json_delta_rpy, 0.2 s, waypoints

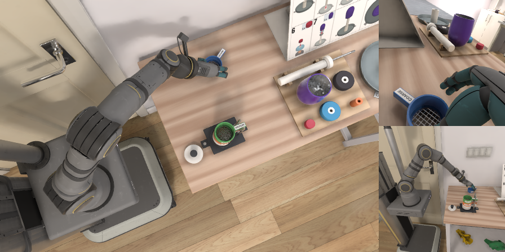R 562 207 850, 37 35 -86, 68 -73 0, 74, tips 13 -4 105, 18 83 105, 3 83 105. Base. Camera 349 -93 1819, 7 15 -99, 92 -39 0

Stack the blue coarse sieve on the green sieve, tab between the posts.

{"arm": {"position": {"x": 3.7, "y": 3.5, "z": -17.6}, "thumb": {"thumb_x": 0.1, "thumb_y": 0.0, "thumb_z": 0.0}, "index": {"index_x": -0.1, "index_y": 0.0, "index_z": 0.0}, "middle": {"middle_x": 0.0, "middle_y": 0.2, "middle_z": 0.0}}, "base": {"forward": 0.1, "left": 0.1, "turn_left": 0.0}}
